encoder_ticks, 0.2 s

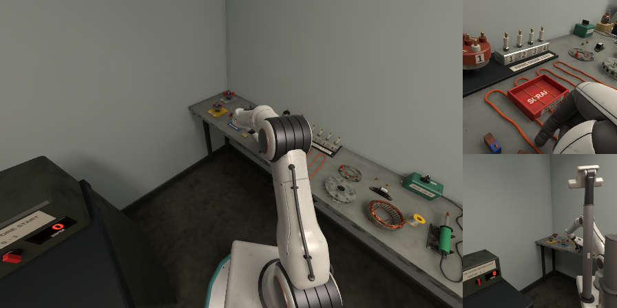R joints -19 41 81 -70 80 130, 752 55 827, 41 -7 -91, -21 -98 -2, 22, tips 21 36 177, 22 97 178, 9 62 106, -14 57 94, -30 56 85. Torso joints 418. Base. Camera 21 169 1484, 67 10 -73, 14 -99 0
1829,2518,2974,1255,2958,3531,22,21,36,177,22,97,178,9,62,106,-14,57,94,-30,56,85,418,0,0,2048

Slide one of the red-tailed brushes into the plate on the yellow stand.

1829,2521,2975,1255,2955,3535,22,21,36,177,21,97,178,9,61,106,-14,57,94,-30,56,85,418,0,0,2048
